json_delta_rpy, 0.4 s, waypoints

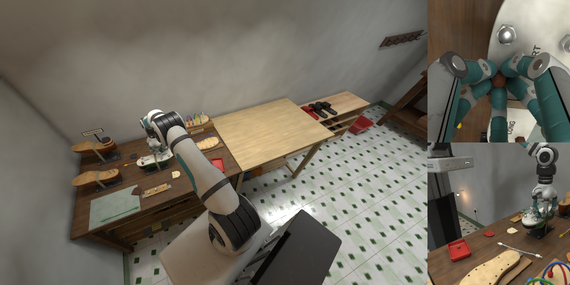R 749 -55 130, 0 0 -100, -43 90 0, 18, tips 0 -17 146, 17 -6 146, 10 14 146, -9 14 146, -15 -5 146. Base. Camera 2 134 978, 49 -45 -75, -68 -74 0

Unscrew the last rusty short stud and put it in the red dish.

{"arm": {"position": {"x": 0.1, "y": 0.1, "z": 0.6}, "rotation": {"roll": -0.1, "pitch": 0.0, "yaw": -47.5}, "grip": 0.12, "thumb": {"thumb_x": 0.0, "thumb_y": -0.5, "thumb_z": 0.5}, "index": {"index_x": -0.1, "index_y": 0.3, "index_z": -0.1}, "middle": {"middle_x": 0.2, "middle_y": 0.5, "middle_z": 0.1}, "ring": {"ring_x": -1.3, "ring_y": 0.9, "ring_z": 0.0}, "little": {"little_x": -1.1, "little_y": -0.3, "little_z": -0.1}}}
